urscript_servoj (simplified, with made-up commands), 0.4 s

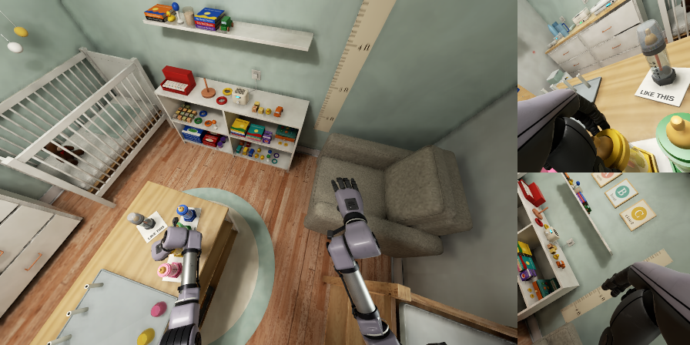R joints -25 12 128 -25 -43 16, 408 -369 1163, 42 -38 -82, 89 2 45, 96, tips 15 -12 123, 26 105 124, 5 106 125, -16 106 122, -40 102 103. L joints 2 0 75 -37 -83 103, 388 381 926, 1 0 -100, 11 -99 0, 49, tips 15 -13 125, 23 -77 125, 5 -77 126, -12 -41 60, -27 -39 54. Torso joints 784. Base. Camera 224 -12 1800, 48 -9 -87, -19 -98 0
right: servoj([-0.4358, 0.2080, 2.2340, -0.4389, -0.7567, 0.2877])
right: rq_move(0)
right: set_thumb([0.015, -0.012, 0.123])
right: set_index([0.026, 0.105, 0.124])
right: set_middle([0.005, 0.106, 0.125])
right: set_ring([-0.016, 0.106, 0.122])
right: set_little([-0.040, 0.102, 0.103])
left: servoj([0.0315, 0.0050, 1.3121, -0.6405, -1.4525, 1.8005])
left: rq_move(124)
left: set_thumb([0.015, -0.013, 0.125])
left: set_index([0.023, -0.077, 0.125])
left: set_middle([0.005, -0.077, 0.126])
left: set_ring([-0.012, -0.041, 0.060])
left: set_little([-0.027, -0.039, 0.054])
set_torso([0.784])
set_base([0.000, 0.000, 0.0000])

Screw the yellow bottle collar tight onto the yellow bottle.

left: servoj([-0.1800, 0.0854, 1.5243, -0.5095, -0.9820, 1.1337])
left: rq_move(164)
left: set_thumb([0.015, -0.017, 0.124])
left: set_index([0.023, -0.076, 0.125])
left: set_middle([0.005, -0.075, 0.126])
left: set_ring([-0.012, -0.041, 0.062])
left: set_little([-0.028, -0.038, 0.056])
